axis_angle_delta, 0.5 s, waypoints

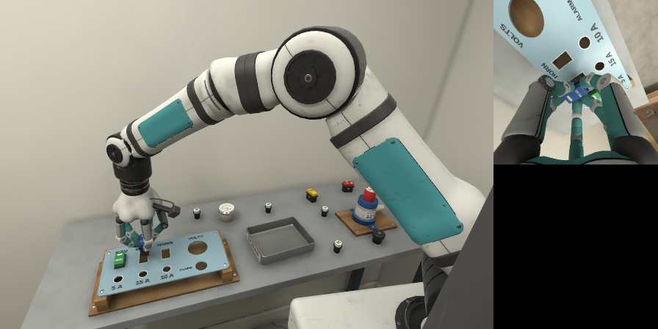R 419 513 108, 3 4 -100, -12 99 4, 19, tips 0 -17 144, 24 -9 147, 9 15 144, -8 16 145, -25 -9 147. Base. Camera -136 349 590, 88 -15 -46, -15 -99 2

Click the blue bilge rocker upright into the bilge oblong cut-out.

position: -0.4 0.8 -0.8; rotation: -0.74 0.52 0.44 3.4; gripper: 0.4; thumb: 0.0 1.7 -1.1; index: -3.3 1.2 -2.4; middle: 0.3 -2.1 -0.9; ring: -0.3 -2.4 -1.2; little: 3.3 1.2 -2.2
base: 0.0 0.0 0.0
